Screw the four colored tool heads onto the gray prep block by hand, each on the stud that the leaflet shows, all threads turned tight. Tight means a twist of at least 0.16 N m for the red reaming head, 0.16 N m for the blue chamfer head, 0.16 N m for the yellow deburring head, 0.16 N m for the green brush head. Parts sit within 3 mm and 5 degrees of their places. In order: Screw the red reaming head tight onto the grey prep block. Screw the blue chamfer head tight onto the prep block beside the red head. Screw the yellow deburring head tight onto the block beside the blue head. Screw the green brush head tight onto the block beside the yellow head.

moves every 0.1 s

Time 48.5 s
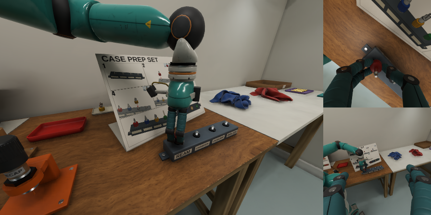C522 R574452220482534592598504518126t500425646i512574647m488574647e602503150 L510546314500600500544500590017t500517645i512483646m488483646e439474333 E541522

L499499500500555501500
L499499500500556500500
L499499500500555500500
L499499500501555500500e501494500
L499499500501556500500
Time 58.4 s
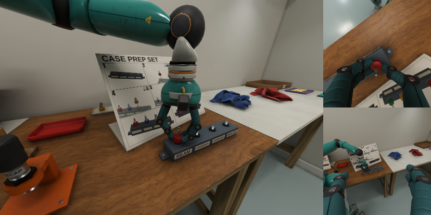C522 R574451220482534592598504518126t500425646i512574647m488574647e602502150 L510545313500600500401500515017t500518645i512483647m488483646e440469333 E541522

hold
Lt500492497i500506498m500505498
L500499500500497500500t500497499i500502499m500502499
L500499500500492500500t500501500i500499500m500499500
L500499500500475500500t500502500i500498500m500498500
L500500500500457500500t500503500i500497500m500497500
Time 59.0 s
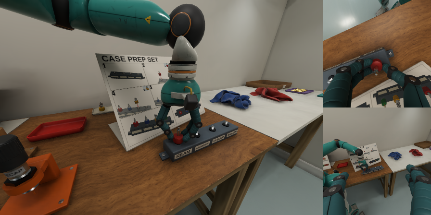C522 R574451220482534592598504518126t500425646i512574647m488574647e602502150 L510545314500600500401500488022t500520645i512481647m488481646e440469333 E541522

L500501499500448500500t500504500i500496500m500496500
L500501499500447500500e501499500
L500500500500446500500i500497500
L501499500500446500500
L500500500499446500500m500499500
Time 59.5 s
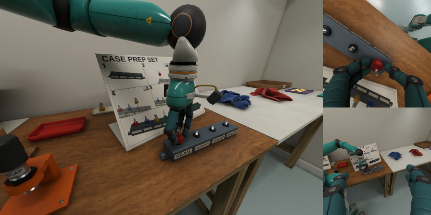C522 R574452220482534592598504518126t500425646i512574647m488574647e602503150 L510545313500600500456500410029t500524645i512477647m488478647e440470333 E541522

L500500500500446499500
L500500500500446499500
L501500500500447500500e501499500
L501500500500446500500
L501500500500446500500
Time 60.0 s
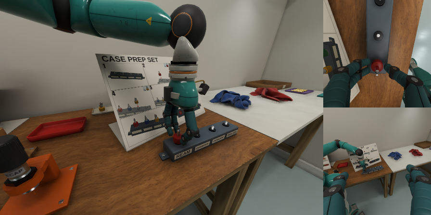C522 R574452220482534592598504518126t500425646i512574647m488574647e602503150 L510545313500600500552500414030t500524645i512477647m488477647e440471333 E541522

L500501500499447500500
L500500500500447500500
L500499500500446500500e500500500
L500499500500446500500
L500500501500446500500
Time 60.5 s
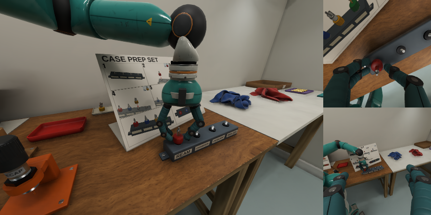C522 R574452220482534592598504518126t500425646i512574647m488574647e602503150 L510545313500600500600500497030t500524645i512477647m488477647e440472333 E541522

L500501501500446500500
L500500501500446499500
L500500500500447499500e499499500
L500500500500446500500
L500499500499450500500
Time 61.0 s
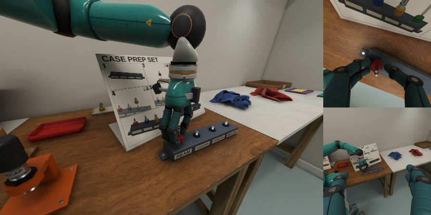C522 R574452220482534592598504518126t500425646i512574647m488574647e602503150 L510545314500600500557500582030t500524645i512477647m488477647e440473333 E541522

L500500500499469500500
L500500501500488500500
L500500500
hold
Lt500496500i500505500m500504500
L499500500500501500500t500495500i500506500m500505500
